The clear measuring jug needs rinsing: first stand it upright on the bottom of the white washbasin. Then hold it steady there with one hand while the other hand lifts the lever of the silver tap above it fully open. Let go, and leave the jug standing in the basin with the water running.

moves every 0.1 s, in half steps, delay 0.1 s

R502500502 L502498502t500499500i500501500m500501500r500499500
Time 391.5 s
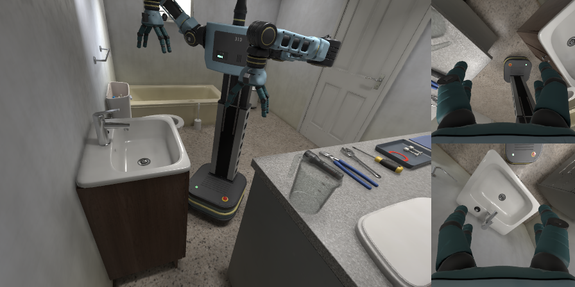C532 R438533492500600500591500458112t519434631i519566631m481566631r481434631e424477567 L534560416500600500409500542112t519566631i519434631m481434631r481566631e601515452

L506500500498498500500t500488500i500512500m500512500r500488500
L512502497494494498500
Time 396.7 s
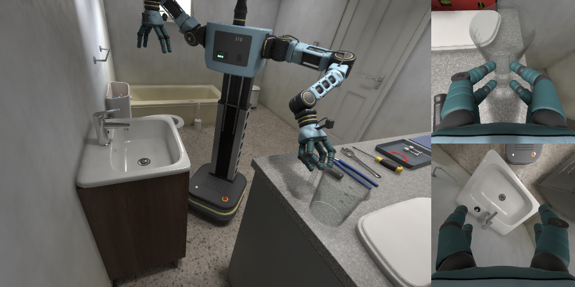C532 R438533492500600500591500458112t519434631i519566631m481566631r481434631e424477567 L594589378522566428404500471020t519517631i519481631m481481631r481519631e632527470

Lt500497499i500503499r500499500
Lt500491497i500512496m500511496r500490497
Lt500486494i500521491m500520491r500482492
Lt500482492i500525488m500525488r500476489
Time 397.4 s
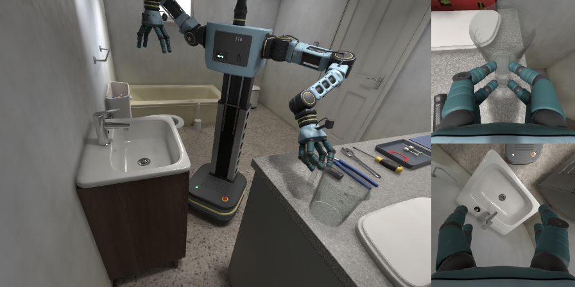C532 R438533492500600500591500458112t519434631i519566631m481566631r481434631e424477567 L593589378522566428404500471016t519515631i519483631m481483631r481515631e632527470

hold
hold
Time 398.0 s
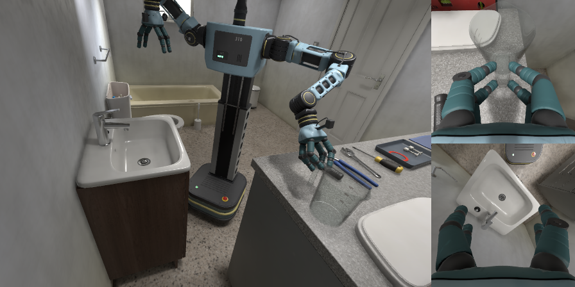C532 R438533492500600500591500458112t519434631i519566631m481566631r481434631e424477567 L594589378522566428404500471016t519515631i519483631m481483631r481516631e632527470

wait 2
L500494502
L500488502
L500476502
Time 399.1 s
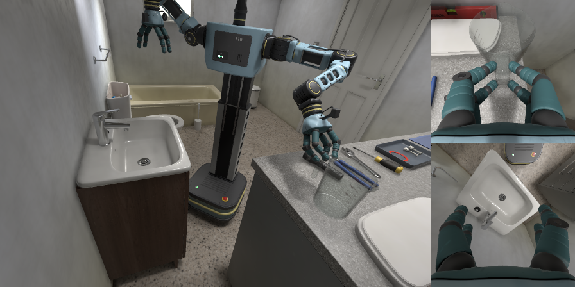C532 R438533492500600500591500458112t519434631i519566631m481566631r481434631e424477567 L594579378522566428404500471016t519515631i519483631m481483631r481516631e634525472

hold
hold
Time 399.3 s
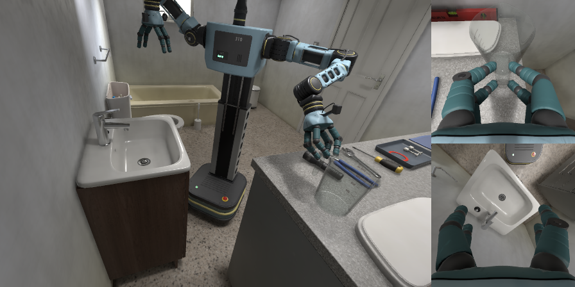C532 R438533492500600500591500458112t519434631i519566631m481566631r481434631e424477567 L594577378522566428404500471016t519515631i519483631m481483631r481516631e634525472

hold
R498500500498498502500 L492498506498502500500
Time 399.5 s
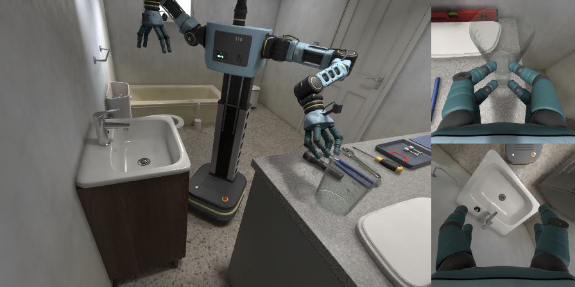C532 R438533492500600500591500458112t519434631i519566631m481566631r481434631e424477567 L594576378522566428404500471016t519515631i519483631m481483631r481516631e634525472

R496502498498494504500 L481498511498506498500
R492508492498488508500 L463496516498512498500
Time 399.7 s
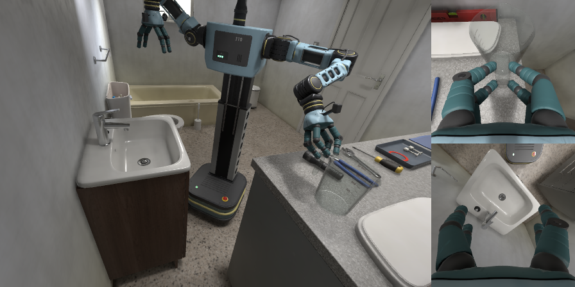C532 R438533491499600500591500459112t519434631i519566631m481566631r481434631e424477567 L593576379521566428404500471016t519515631i519483631m481483631r481516631e634525472

R485512487497484512500 L443496523498516500500
R479516481495478516500 L420496532498524500500
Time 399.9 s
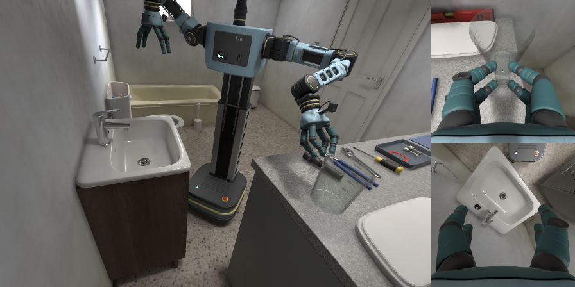C532 R437534490497600499593503462112t519434631i519566631m481566631r481434631e424477567 L590576380519566427403500475016t519515631i519483631m481483631r481516631e634525472

R475518475495472520500 L404498539498528500500
R473522473495468524500e495508476 L392498546498534500500
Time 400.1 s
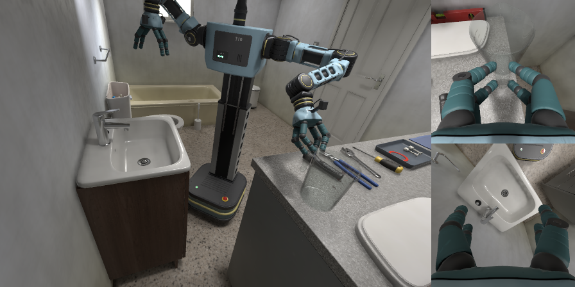C532 R435535488492600497595507469112t519434631i519566631m481566631r481434631e424477565 L582576383514565426402500482016t519515631i519483631m481483631r481516631e633525472

R472522471493466526500e489516477 L387498550500536500500
R472524471493466526500e489516481 L387498556500536500500e479496477
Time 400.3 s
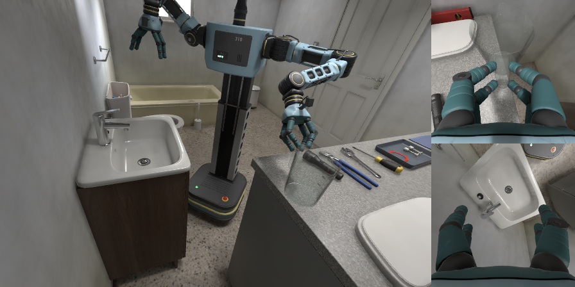C532 R432537485485599495597514478112t519434631i519566631m481566631r481434631e425477563 L572576386506565424400500492016t519515631i519483631m481483631r481516631e632525470

R470522470491466527500e495510482 L387498558500536500500e475494475
R470522470493466526500 L389500562498536500500
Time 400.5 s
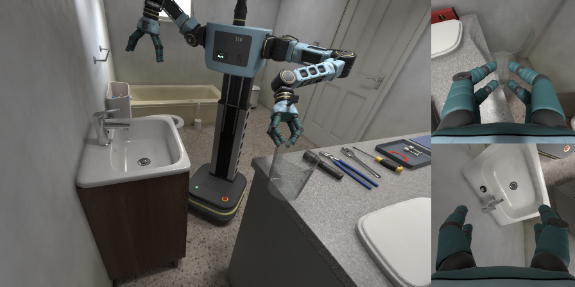C532 R430539482478597491597521488112t519434631i519566631m481566631r481434631e423478562 L562576391498566424400500503016t519515631i519483631m481483631r481516631e630525469

R470522470493466526500 L391502564498538500500
R472524471493466526500e489514487 L393504566500538500500
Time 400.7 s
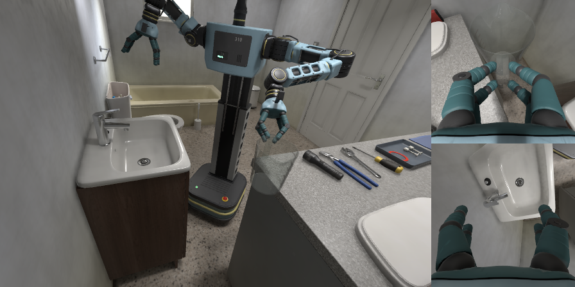C532 R427541479471595487596529498112t519434631i519566631m481566631r481434631e423479560 L552577396490565425401501514016t519515631i519483631m481483631r481516631e628525466

R472524471493466526500e481524489 L395506566500536500500
R470524472491466525500 L396510568500536500500
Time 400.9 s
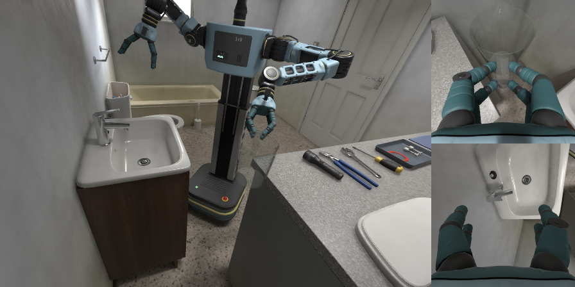C532 R424544476465592482593537507112t519434631i519566631m481566631r481434631e423479559 L543577402481565427403501525016t519515631i519483631m481483631r481516631e625525464

R468524470493464524500 L396514570498536500500
R470524470493464526500 L398516572498538500500
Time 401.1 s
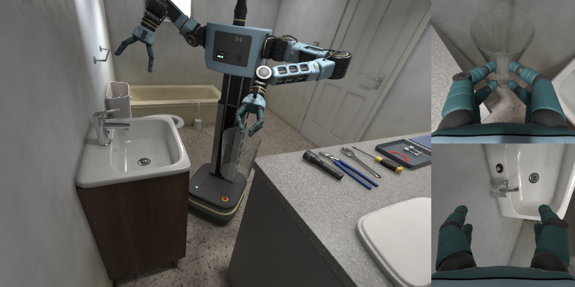C532 R421546473460589476588544516112t519434631i519566631m481566631r481434631e421482558 L533578408474566429407501536016t519515631i519483631m481483631r481516631e622525462

R472524471493464526500 L400518576500538500500e450508471
R472524471491466527500 L402520575500538500500e446506471
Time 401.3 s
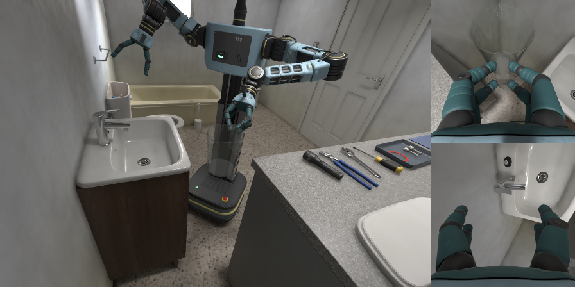C532 R418548470456585470582551525112t519434631i519566631m481566631r481434631e420483558 L524580414466565432411501546016t519515631i519483631m481483631r481516631e618526459

R470524472491466527500 L402520575500536502500e438508471
R468524470493466526500 L402522577500536502500e438510473
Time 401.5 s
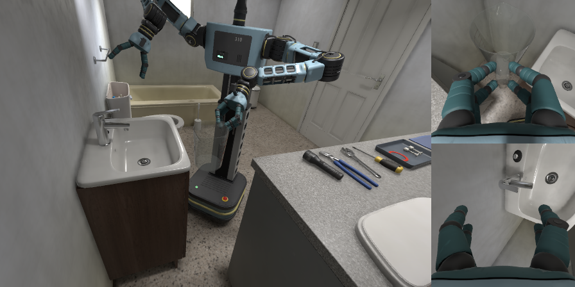C532 R416550467453581464575558532112t519434631i519566631m481566631r481434631e420484558 L515582421459566437417502556016t519515631i519483631m481483631r481516631e613527456

R468524470493466526500 L402524577498536502500
R470522472493466524500 L404524579498538500500
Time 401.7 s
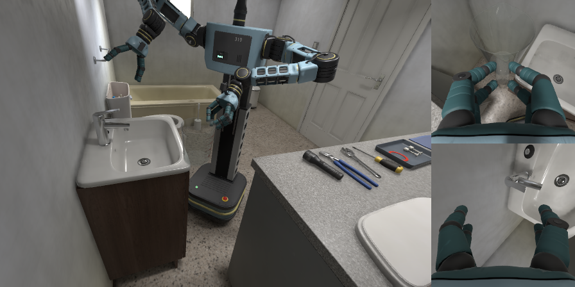C532 R413552464451576457566564539112t519434631i519566631m481566631r481434631e419485557 L505584427452565442424501564016t519515631i519483631m481483631r481516631e607528454

R473522473493468524500 L406526581500538500500
R477518477493472520500 L408526583500536500500
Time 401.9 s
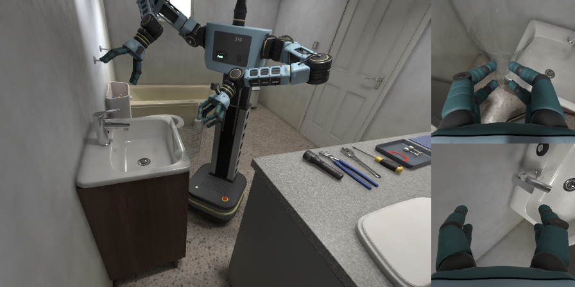C532 R410554461450572451557570544112t519434631i519566631m481566631r481434631e418486557 L497586434446565447431502573016t519515631i519483631m481483631r481516631e601530452

R481516483495476516500 L410526583500536502500e423518490
R487512489497482512500 L410526581500536502500e422518494
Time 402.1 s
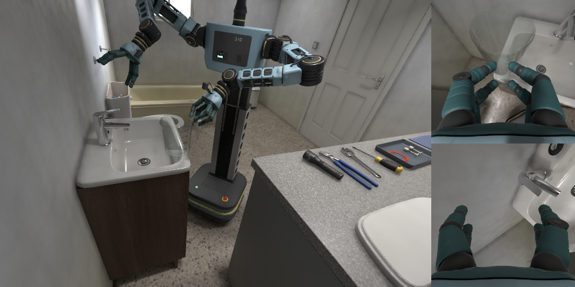C532 R408556458450568445548574547112t519434631i519566631m481566631r481434631e417488557 L488589442441566454440502580016t519515631i519483631m481483631r481516631e594531450

R494506492498488508500 L412526581500536502500r500477489e422516498
R498502496 L412528581500536502500e422518502
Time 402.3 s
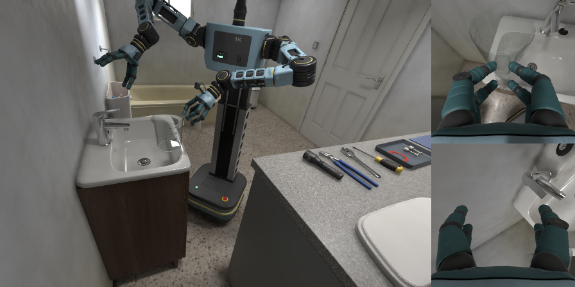C532 R406557457451565442543576549112t519434631i519566631m481566631r481434631e417489557 L480591449436566460449502586016t519515631i519483631m481483631r481516631e587533450

R500500500498498502500 L414528581498536502500e420516506
L414528581498534502500
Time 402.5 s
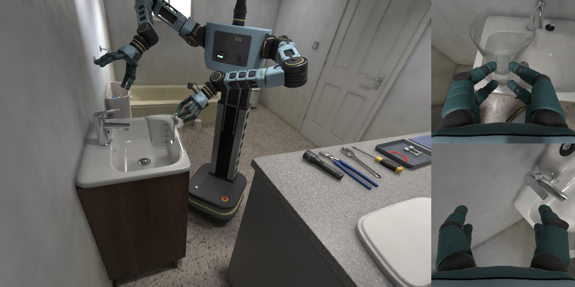C532 R406557457451565441541576550112t519434631i519566631m481566631r481434631e416489556 L472594456432565468459502591016t519515631i519483631m481483631r481516631e580534450

L418526577500534500500
L430522568500530500500
